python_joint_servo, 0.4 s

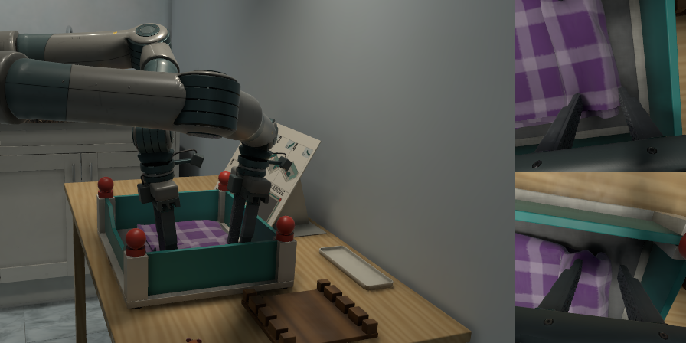R joints 91 32 -108 90 97 -77 55, 621 -187 72, -14 0 -99, 1 -100 0, 56. L joints 99 -14 -115 97 -92 65 -69, 461 -187 73, 14 1 -99, 0 -100 -1, 56. Torso joints 700. Base. Camera 164 -1356 565, 38 89 -25, 93 -38 5
right.servo_j([1.585, 0.556, -1.878, 1.563, 1.701, -1.345, 0.967])
right.gripper.move(0.056)
left.servo_j([1.731, -0.241, -2.012, 1.690, -1.609, 1.130, -1.204])
left.gripper.move(0.056)
torso.move(0.700)
base.move(0.000, 0.000, 0.000)

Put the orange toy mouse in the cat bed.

right.servo_j([1.704, 0.598, -1.832, 1.614, 1.782, -1.461, 0.901])
left.servo_j([1.874, -0.118, -1.898, 1.853, -1.507, 1.201, -1.207])
left.gripper.move(0.064)
